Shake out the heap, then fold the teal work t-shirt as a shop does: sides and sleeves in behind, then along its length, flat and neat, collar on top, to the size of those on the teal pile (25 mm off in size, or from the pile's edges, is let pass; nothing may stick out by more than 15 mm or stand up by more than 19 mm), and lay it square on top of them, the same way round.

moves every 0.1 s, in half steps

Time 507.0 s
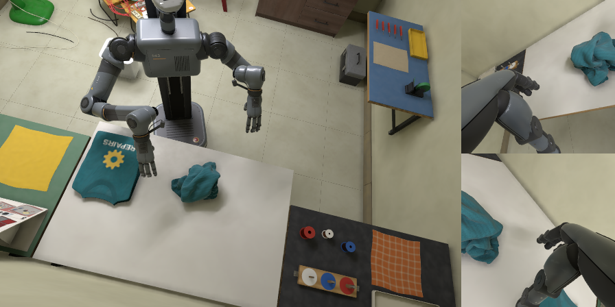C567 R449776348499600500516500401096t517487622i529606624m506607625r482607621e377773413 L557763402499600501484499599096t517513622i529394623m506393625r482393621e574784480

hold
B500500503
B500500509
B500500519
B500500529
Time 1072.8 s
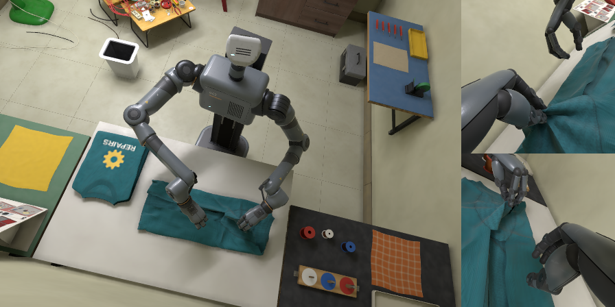C567 R504804293507599492567489427026t517525623i525568625m506568624r486568621e434748387 L555809288459586468568551552000t516462625i524448626m506446626r487452621e632794392

L502498503491500512500t508454474
hold
L500500500
hold
hold
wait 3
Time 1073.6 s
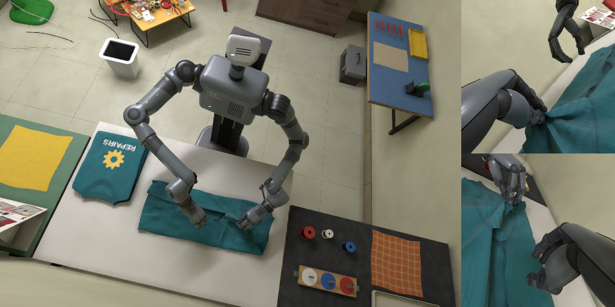C567 R504804293507599492567489427026t517525623i525568625m506568624r486568621e434748387 L555809288455582465565557550000t512460624i524450625m506446626r487452621e633795394

L501490506
L504482511501500497500
L505476518504500495500
L506470522506500494500e508494507
L508468526505502493500e508494507
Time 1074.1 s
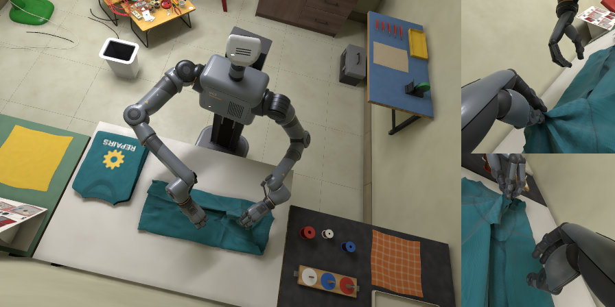C567 R504804293507599492567489427026t517525623i525568625m506568624r486568621e434748387 L556805291457584467566554551000t512460624i524450625m506446626r487452621e634794395

L506470527505502493500e513490506
L507472528506500494500
L505474529508500493500
L505474529507500492500
L505478532505500493500
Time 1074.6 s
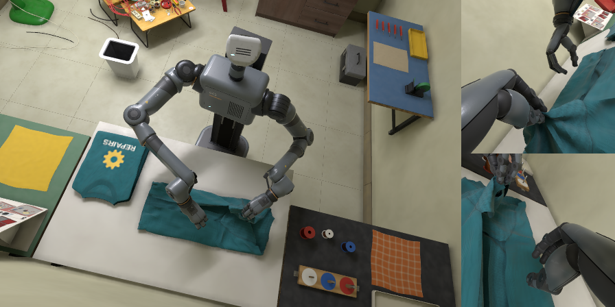C567 R504804293507599492567489427026t517525623i525568625m506568624r486568621e434748387 L558796300463589472570546554000t512460624i524450625m506446626r487452621e638790397

L503484526503500494500
L503488517502500496500
L502494508
L500498504502502499500
hold
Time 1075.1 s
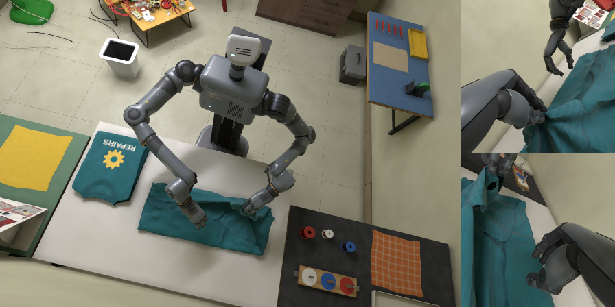C567 R504804293507599492567489427026t517525623i525568625m506568624r486568621e434748387 L559794304466590474572543555000t512460624i524450625m506446626r487452621e640789399

hold
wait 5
L499504494
L498510489498498501500
L498516485498498504500
L497520483498500504500
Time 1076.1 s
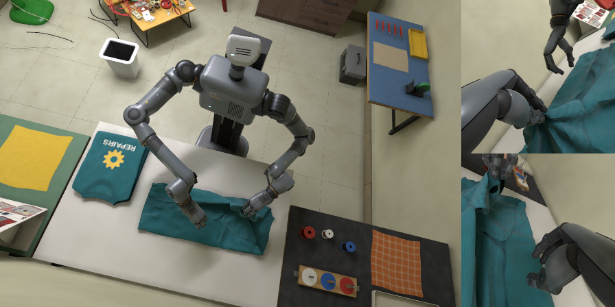C567 R504804293507599492567489427026t517525623i525568625m506568624r486568621e434748387 L559796302465590473571544555000t512460624i524450625m506446626r487452621e639790398

L496522486498500504500
L498522489498500504500
L500524496497500502500
L500524500
L501526502
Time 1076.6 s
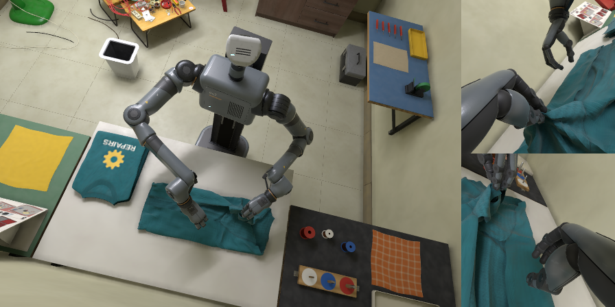C567 R504804293507599492567489427026t517525623i525568625m506568624r486568621e434748387 L558802299463588471570547554000t512460624i524450625m506446626r487452621e637791399

L501526502
L500524504
L502522508502500499500
L505518513503500498500
L507516517502500496500
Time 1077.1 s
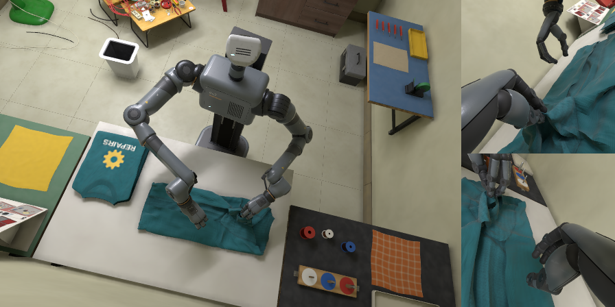C567 R504804293507599492567489427026t517525623i525568625m506568624r486568621e434748387 L559808301464589472570546554000t512460624i524450625m506445626r487452621e637792402

L507516521502500496500
L507518521502500496500
L509518520502500496500
L508518518504500495500
L506518515504500495500
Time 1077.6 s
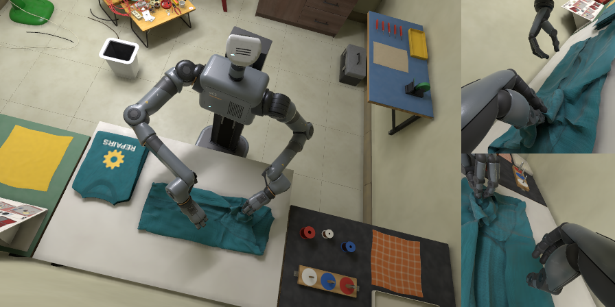C567 R504804293507599492567489427026t517525623i525568625m506568624r486568621e434748387 L561814307467591475572541556000t512460624i524450625m506445626r487452621e639791407

L506520515504500495500
L506520515505500493500
L505518513505500493500
L504514511504500495500
L504512507502500496500
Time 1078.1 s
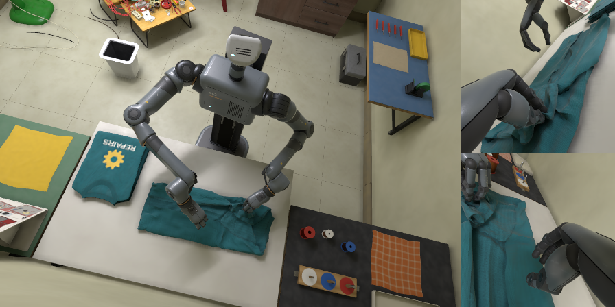C567 R504804293507599492567489427026t517525623i525568625m506568624r486568621e434748387 L563819311472594479574535557000t512460624i524450625m506445626r487452621e639790410

hold
hold
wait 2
Lt510461479i498521489m500513493r500498500
L500500500t507482492i500504497m500501497r499489501
L500502500t505509499i501485500m500487499r498479500
